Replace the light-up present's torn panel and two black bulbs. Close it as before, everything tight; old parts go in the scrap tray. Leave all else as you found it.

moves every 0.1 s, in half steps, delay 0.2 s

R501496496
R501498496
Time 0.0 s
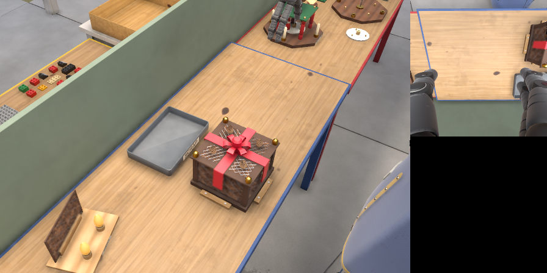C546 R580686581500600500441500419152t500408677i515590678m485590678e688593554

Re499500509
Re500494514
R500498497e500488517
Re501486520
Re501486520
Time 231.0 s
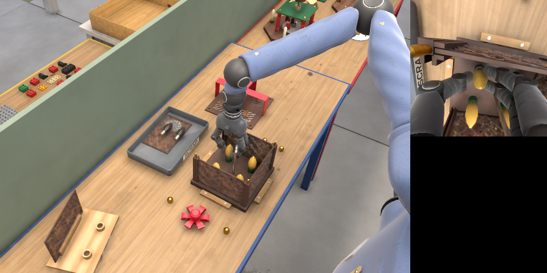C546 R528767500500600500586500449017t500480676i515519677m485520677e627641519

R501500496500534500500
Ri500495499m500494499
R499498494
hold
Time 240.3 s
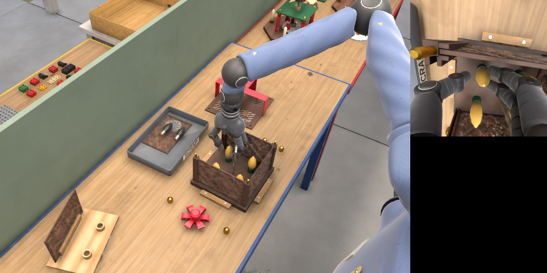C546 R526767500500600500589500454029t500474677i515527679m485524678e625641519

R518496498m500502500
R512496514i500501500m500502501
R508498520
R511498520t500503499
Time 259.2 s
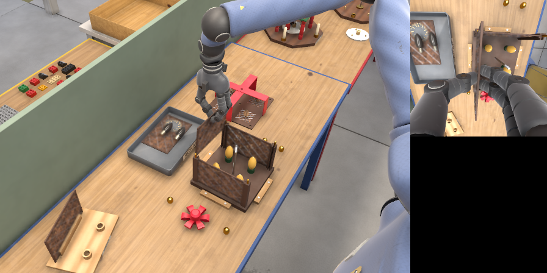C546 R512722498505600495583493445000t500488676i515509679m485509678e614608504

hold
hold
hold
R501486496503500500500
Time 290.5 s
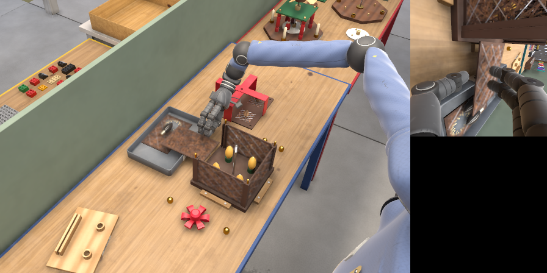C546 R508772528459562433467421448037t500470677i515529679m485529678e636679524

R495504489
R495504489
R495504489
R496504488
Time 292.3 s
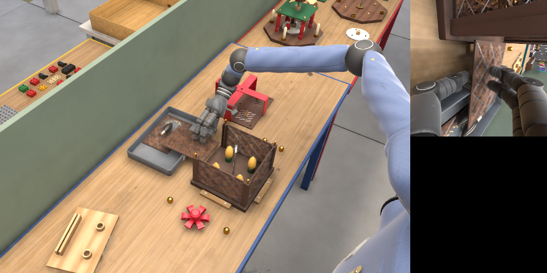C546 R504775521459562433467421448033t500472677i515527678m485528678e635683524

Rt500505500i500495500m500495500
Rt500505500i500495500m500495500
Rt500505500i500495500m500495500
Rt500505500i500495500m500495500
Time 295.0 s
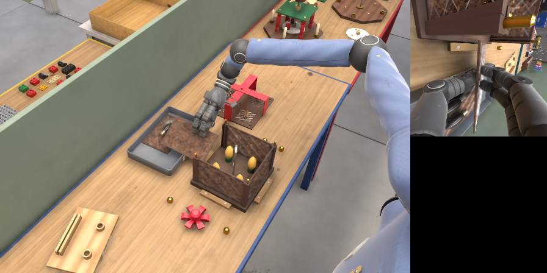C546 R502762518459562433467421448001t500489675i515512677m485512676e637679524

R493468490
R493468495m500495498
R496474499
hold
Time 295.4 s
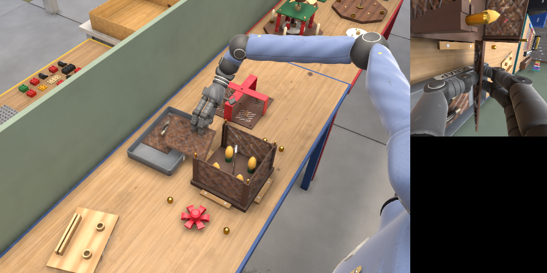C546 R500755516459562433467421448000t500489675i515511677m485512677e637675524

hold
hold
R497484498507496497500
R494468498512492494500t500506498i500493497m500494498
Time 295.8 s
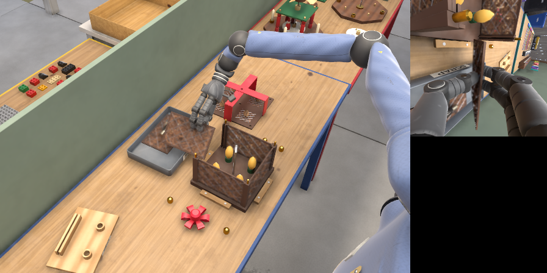C546 R500753516459562433467421448000t500489675i515511677m485511677e637675524

R491458499517488490500
R491456499520486489500t500507498
R490454500520486489500
R492454501520486489500m500494497
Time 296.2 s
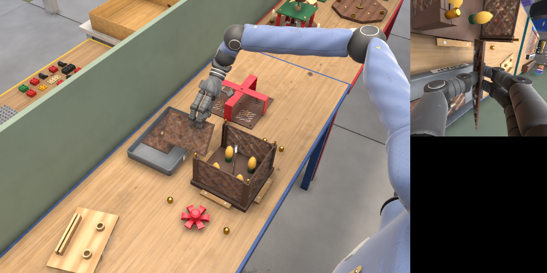C546 R498748517466569436467428439000t500489675i515511677m485511677e629665523

R493454500521486491500e442432486
R494454498521484491500e446432484
R495454497520482492500e445422478
R496458495519480494500e447420475
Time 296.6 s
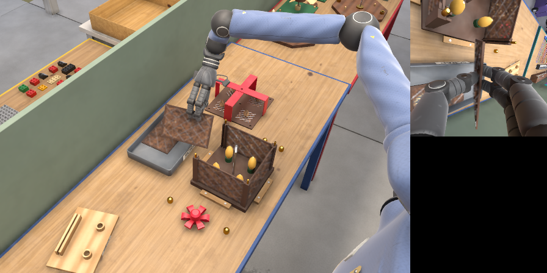C546 R497740518475578443469438428000t500489676i515511677m485511677e622655522

R499460494518478495500e450428474
R503464492518476498500
R504464491518474498500
R505464489517472500500
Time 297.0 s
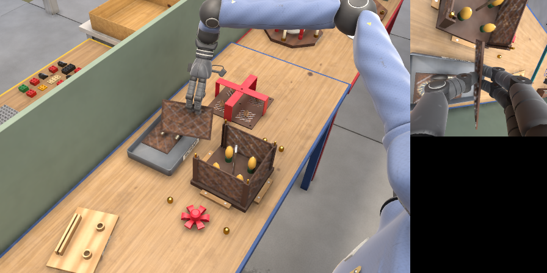C546 R497732518486586452478450416000t500489676i515511677m485511677e613639517

R504464488516472502500
R505466489516474502500
R505466489516474502500
R505466489516472502500
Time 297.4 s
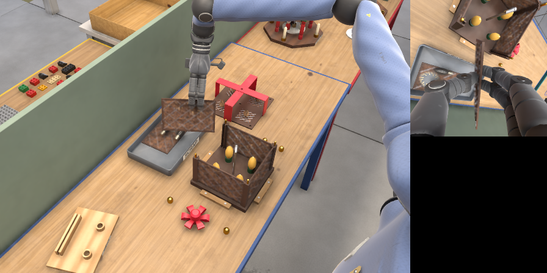C546 R498724516494592462497462408000t500489676i515511677m485511677e608626512

R505466489515472503500
R504464491515474506500
R507466490515474506500e504464483
R508466489515474506500
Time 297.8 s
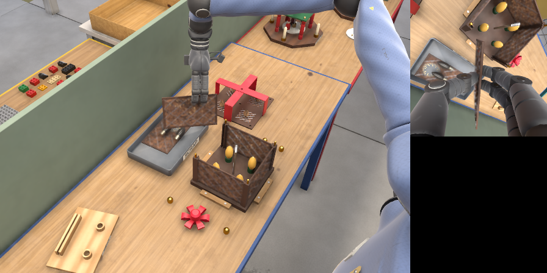C546 R499718515499596472517473405000t500489676i515511677m485511677e607618508

R509470487513474506500
R511476488510474507500
R514482488505474506500
R518488485504474505500
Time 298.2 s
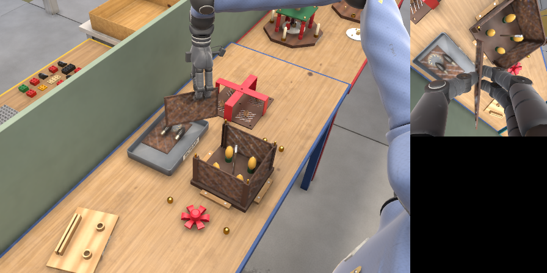C546 R501712514498598482536484408000t500489676i515511677m485511677e611612506

R519492484502476504500
R520494482502476504500
R522496483500476503500
R522498483500474503500e516494499
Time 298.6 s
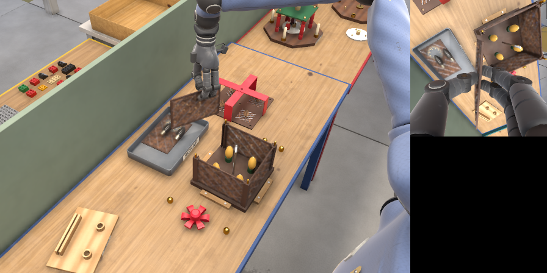C546 R504710512498599484551487415000t500489676i515511677m485511677e614610505

R520498485500474503500e516494499
R522496483500476503500e517496500
R522496483499476504500e519500501
R522496483499476504500
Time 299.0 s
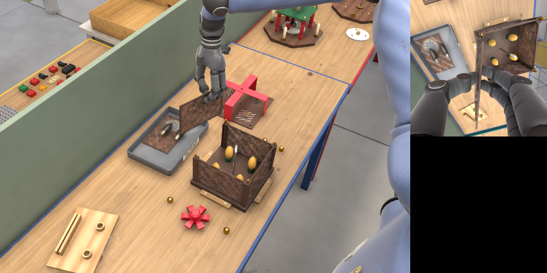C546 R508710509498599484566489426000t500489676i515511677m485511677e618608505

R522498483500476503500
R519500484499476502500
R515504486499480502500
R511510491499488502500
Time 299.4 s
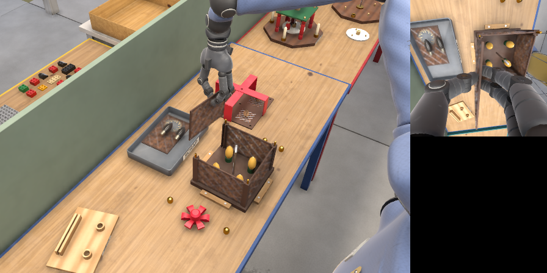C546 R513710506498599484579492439000t500489676i515511677m485511677e623607505

R507508493499494502500
hold
hold
hold
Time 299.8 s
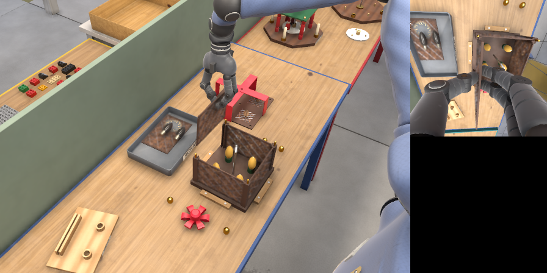C546 R515713505499599483585492447000t500489676i515511677m485511677e625608505

hold
hold
R501502496
R501506496502502501500
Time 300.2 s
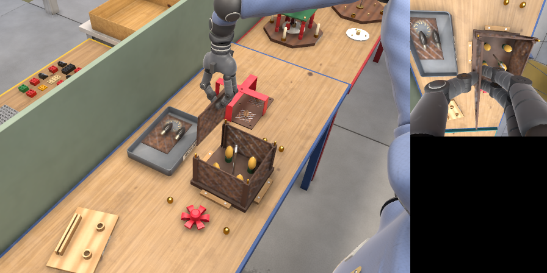C546 R515713504499599483585492448000t500489676i515511677m485511677e625608505

R501508496
R501508496
R501508496500502500500
R501508496
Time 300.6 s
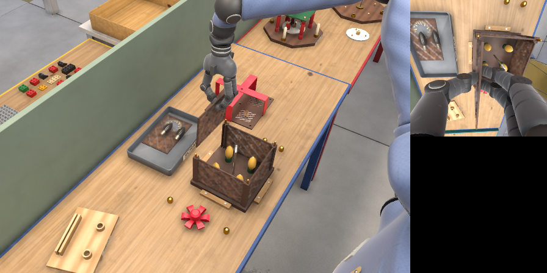C546 R516714504498599484584493447000t500489676i515511677m485511677e626609506

R501508496
R501508496
R502508497
R501508498
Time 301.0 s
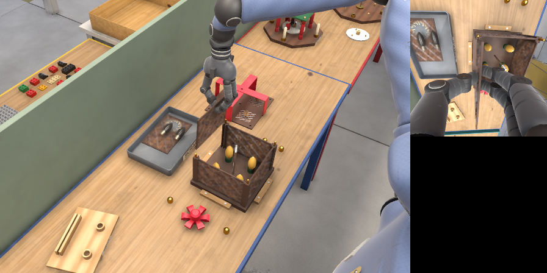C546 R515717504498599483584492446000t500489676i515511677m485511677e626611507

R500508497503500500500
R500508497
R501504496
hold
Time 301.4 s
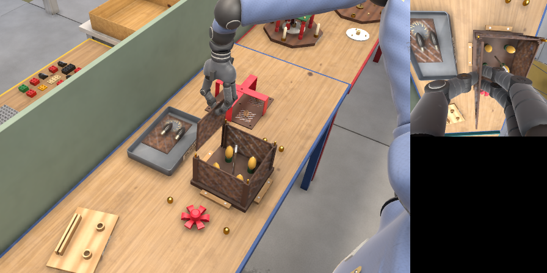C546 R515719504498599484584493446000t500489676i515511677m485511677e625612507

hold
hold
R500498497
R501502498501500498500
R501506498502502497500
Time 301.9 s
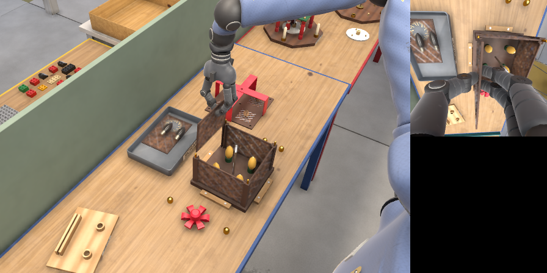C546 R516720504498599485584493446000t500489676i515511677m485511677e625612508

R501506496504502498500
R499506494504500498500e485496497
R499506492504500498500
R496508492504500498500
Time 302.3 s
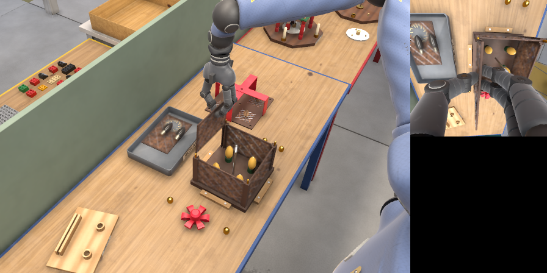C546 R516722504500599486583492445000t500489676i515511677m485511677e623612507

R497510493504500498500
R499508494504500498500
R500506493
R499506494503500500500
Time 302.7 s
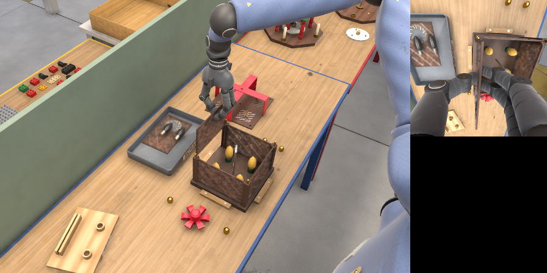C546 R515724503502599489583492445000t500489676i515511677m485511677e621611507

R499502494
hold
hold
R500500497
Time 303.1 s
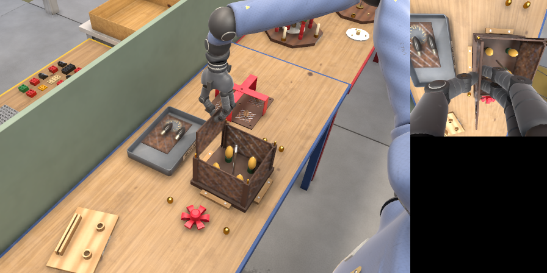C546 R515726503502599490583493445000t500489676i515511677m485511677e620612507

R500518497
R501538496
R502550497
R501554498
R501554498500500500500e489542519
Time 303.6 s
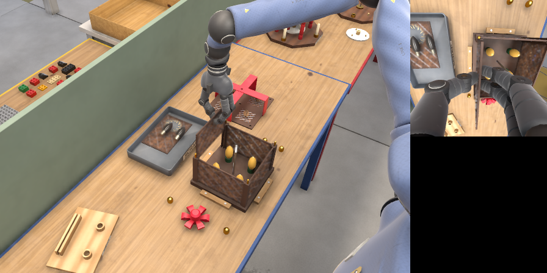C546 R515730503502599490583493445000t500489676i515511677m485511677e619614508

R501556496e491556523
R502556497e492554521
R501554498
R501546498
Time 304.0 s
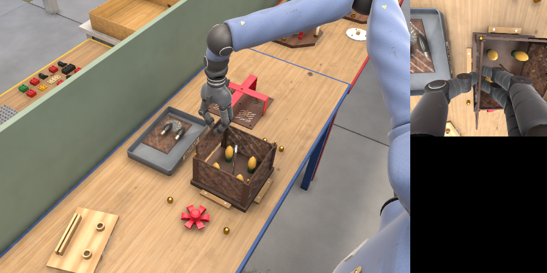C546 R515742503503599490583492445000t500489676i515511677m485511677e617622511

R501540498
R501522498
hold
hold
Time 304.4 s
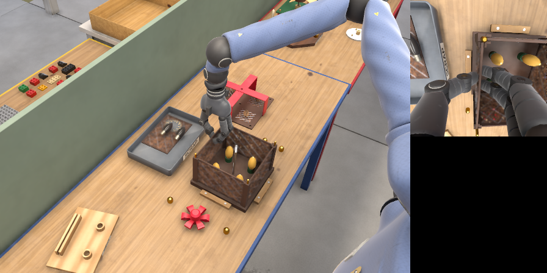C546 R515754503503599490583492445000t500489676i515511677m485511677e615630514

hold
Rt500504499i500496499m500496499
Rt500501500i500499500m500499500
Rt500498500i500502500m500502500
Rt500497500i500503500m500503500
Rt500496500i500504500m500504500
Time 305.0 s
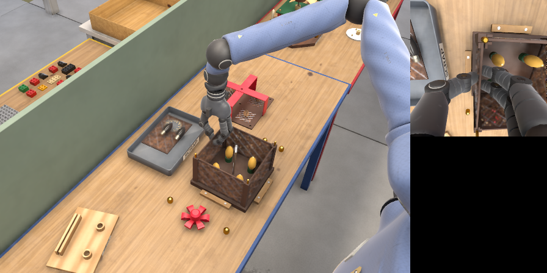C546 R515754503502599490583493445002t500488676i515512677m485512677e616630514

R501492496t500491500i500508500m500508500
R501474496t500483500i500516500m500516500
R500450497t500477501i500523501m500523501
R500424497t500474500i500527501m500527501
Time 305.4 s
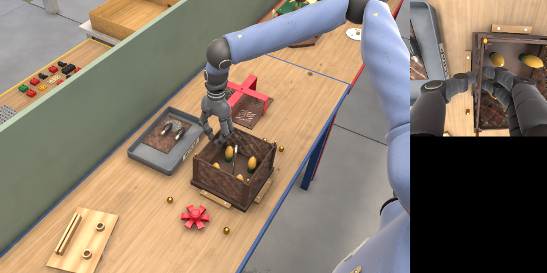C546 R515753503502599490583493445015t500481676i515518677m485518677e616629514

R502408504501502498500t500478500i500522500m500522500e512458484
R512418531501508498500m500513500e521464488
R522444562503516500500e530484496
R532474586503522500500e535504505
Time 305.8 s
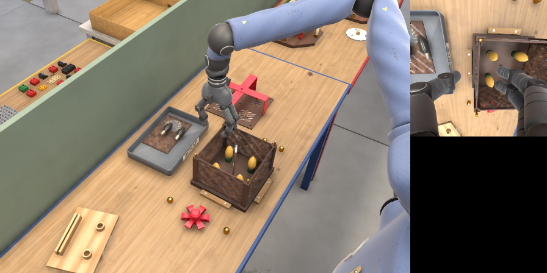C546 R516736505502600491582493443076t500450677i515548678m485548678e620621511

R536496594503526500500i500501500m500501500e533516509
R538502598506528499500e530518509
R537504597506526499500e526518508
R536506594506524499500e519518508
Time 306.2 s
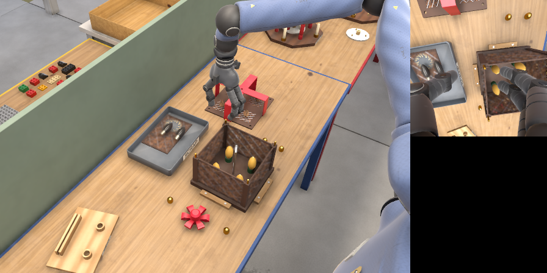C546 R523734525500600492570494429079t500448677i515550678m485550678e628623513

R537514593506526499500e515524510
R536522591506526499500e509528511
R536530591506524499500e504530512
R536536591506524499500e499532512
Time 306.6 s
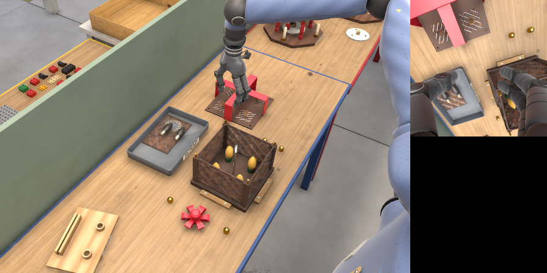C546 R531737546499600494556495417080t500448677i515550678m485550678e632627514

R534538587506524499500e495532511
R532540586506524499500
R530540585506524499500
R532538584507522497500
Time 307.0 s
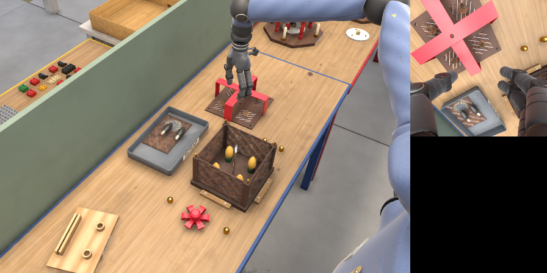C546 R538746566499600496540497408080t500448677i515550678m485550678e632633517

R530534575507520497500
R521526557506516499500e488548514
R515516538504512501500
R509506519
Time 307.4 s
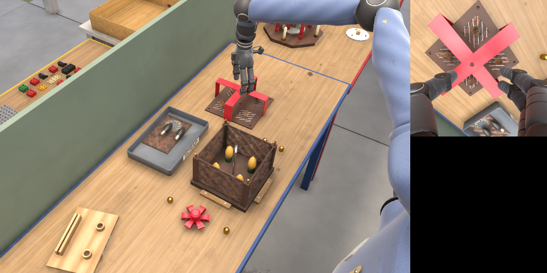C546 R544753581500600499527499404080t500448677i515550678m485550678e630638518

hold
hold
R501496496
Rt500496500i500505500m500505500
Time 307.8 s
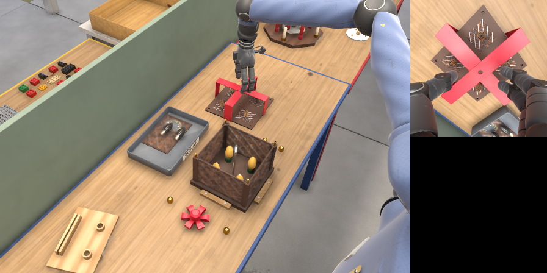C546 R545755585500600500524500403080t500448677i515550678m485550678e630642519

Rt500487500i500513500m500513500
Rt500480500i500521500m500520500
Rt500476500i500525500m500525500
Rt500473500i500526500m500524500
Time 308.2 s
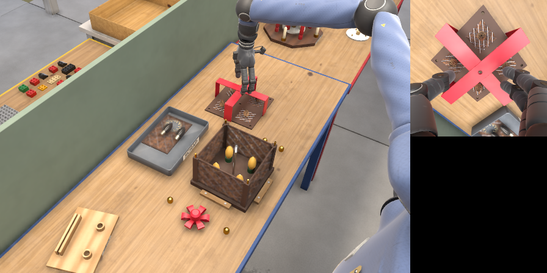C546 R545755585500600500524500403096t500440677i515558678m485559678e630642519

Rt500477497i500523497m500526496
Rt500476491i500525490m500526490
Rt500475485i500526485m500527485
Rt500476483i500525485m500523485
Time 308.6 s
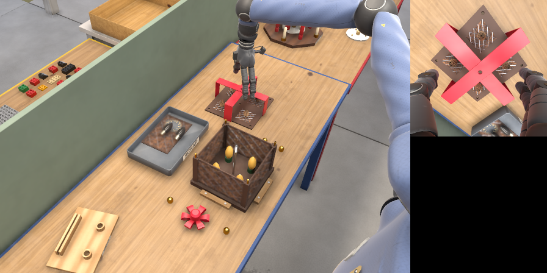C546 R545755585500600500524500403152t500408676i515591677m485591677e630642519

Rt500488490i500511493m500511493
R500508497t500507505i500492505m500492505
R500526500500498500500t500508506i500492505m500492505
R500542500
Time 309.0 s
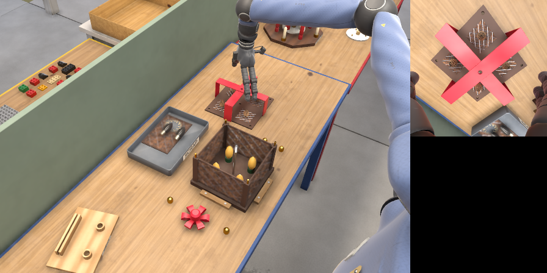C546 R545756585500600500524500403152t500386661i515612664m485613664e630643520

R501548498500498500500
R501548496
R501548496e493548510
R501548496e496552509
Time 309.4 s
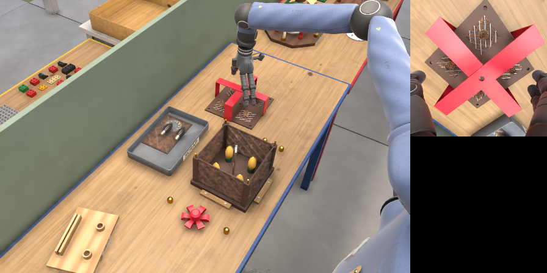C546 R545765586500600500525500403152t500392666i515607668m485607668e629647520

R502552497
R501546496
R500538497
R502524497
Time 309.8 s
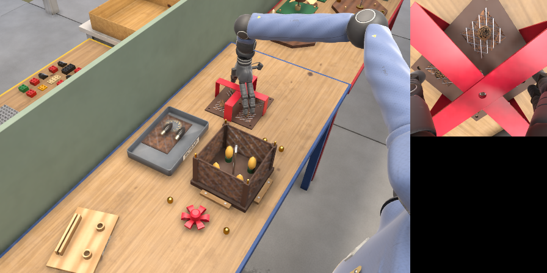C546 R545777585500600500525500403152t500392666i515607668m485607668e628656522

R501508498
hold
hold
Rt500499500i500497502m500498501
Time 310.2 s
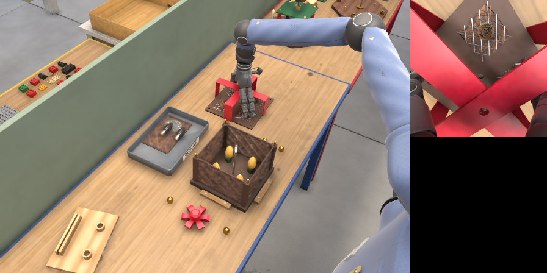C546 R545781586500600500525500403152t500392666i515607668m485607668e628658523

Rt500508506i500489507m500490507
Rt500511508i500486509m500488508
Rt500513508m500499501
Rt500503501i500498500m500497500
Rt500512505i500491503m500490504
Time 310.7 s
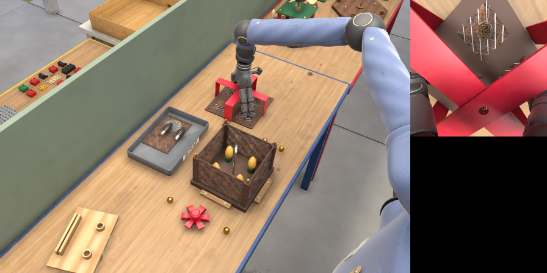C546 R545781585500600500525500403152t500398671i515600673m485601672e628658523

Rt500521508i500482506m500480508
Rt500522509i500482507m500480508
Rt500524509i500480507m500479508
Ri500481507
hold
Rm500479508
R501492496
R501482496
R500466497
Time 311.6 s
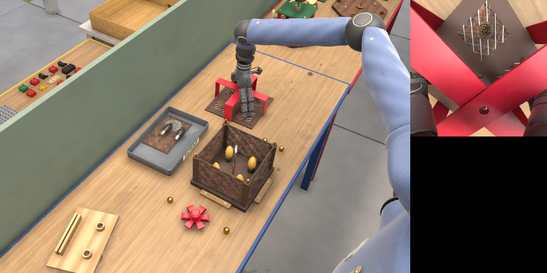C546 R545781586500600500525500403152t500400671i515598673m485600672e628658523

R500450497
R500440497
R500438497
R500446497e491478496
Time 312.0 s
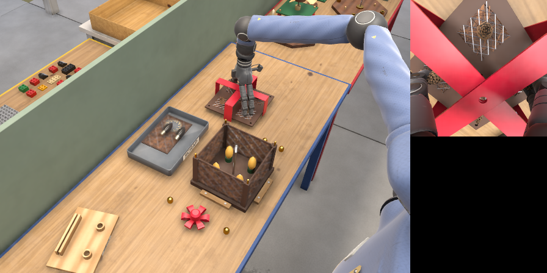C546 R545776586500600500525500403152t500401672i515598673m485600672e629655522

R500456497
R500470497
hold
R502494497t500522508m500478508
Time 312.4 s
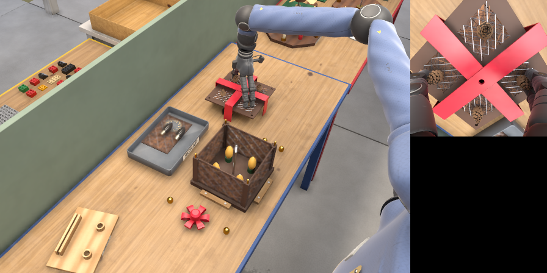C546 R545764586500600500525500403152t500401672i515598673m485600672e630649521

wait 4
R501494496
hold
hold
R500494497
R501488496
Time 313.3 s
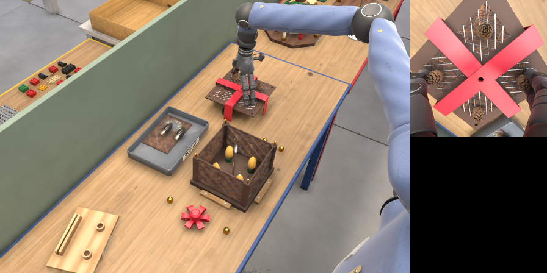C546 R545764585500600500525500403152t500400671i515597673m485600672e630649521

R500480493
R500472493
R501468496
R501462498
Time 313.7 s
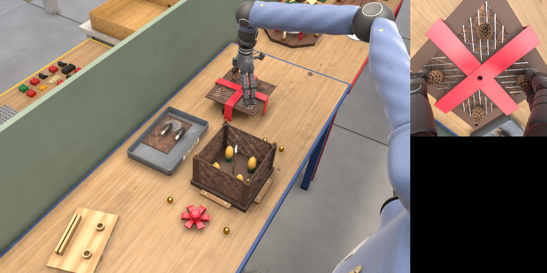C546 R545761585500600500525500403152t500400671i515597673m485600672e631648521

R500454497
R500436497
R500418497
R500402497m500477509e485462490
